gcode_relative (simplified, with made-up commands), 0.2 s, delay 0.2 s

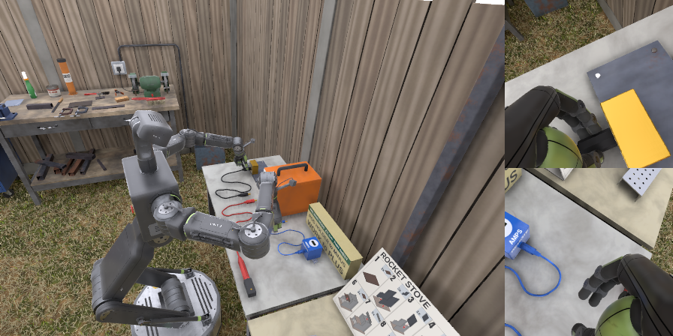R 450 -261 192, 17 35 -92, -21 -90 -38, 27, tips 14 25 124, 24 68 126, 6 67 125, -10 40 66, -22 39 59. L 631 354 46, 22 -39 -89, -14 -92 37, 15, tips 14 -32 124, 25 -61 125, 6 -62 125, -10 -43 56, -22 -42 51. Base. Camera -46 -952 1047, 40 72 -56, 88 -47 3

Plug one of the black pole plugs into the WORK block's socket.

T1 G91 G1 X0.5 Y-0.2 Z-0.3 A0.0 B0.0 C0.0 S27.1
T2 G91 G1 X-5.4 Y4.2 Z-1.4 A0.0 B0.1 C0.2 S0.4
M100 (base) 0.0 0.0 -0.1
